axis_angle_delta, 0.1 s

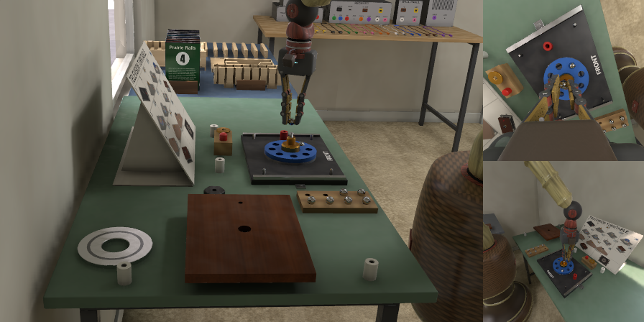R 535 -230 119, 1 1 -100, -100 6 -1, 17. Base. Camera 302 1187 577, 23 -89 -38, -96 -27 4

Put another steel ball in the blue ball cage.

position: 1.0 -2.5 -2.8; rotation: -0.97 -0.26 0.01 0.6; gripper: 0.9
base: 0.0 0.0 0.0
